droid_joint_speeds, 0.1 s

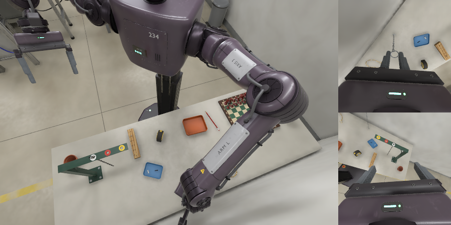R joints 20 103 26 142 -67 28 -89, 385 -205 612, 51 36 -78, 84 -41 36, 110. L joints -60 143 23 87 -43 26 -52, 532 354 295, 0 0 -100, -15 -99 0, 23. Torso joints 895. Base. Camera 544 251 1025, -41 -14 -90, -40 92 3

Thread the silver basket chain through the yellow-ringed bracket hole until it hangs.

[0.00, 0.00, 0.00, 0.00, 0.00, 0.00, 0.00, 0.00, 0.04, -0.01, -0.01, 0.02, -0.02, 0.02, -0.01, 1.00, 0.000, 0.000, 0.000, 0.00]
